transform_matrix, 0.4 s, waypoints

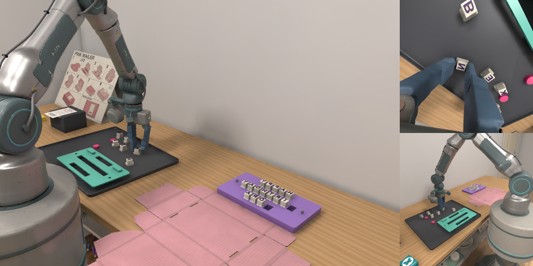R 490 283 788, -1 0 -100, -60 80 1, 25. Base. Camera -66 -869 1371, 55 74 -38, 81 -59 2
matrix: -0.802 -0.597 -0.011 0.490 -0.597 0.802 0.003 0.283 0.007 0.009 -1.000 0.788; gripper: 0.025
base: 0.000 0.000 0.000

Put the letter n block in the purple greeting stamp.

matrix: -0.802 -0.597 -0.010 0.490 -0.597 0.802 0.003 0.283 0.006 0.009 -1.000 0.787; gripper: 0.000
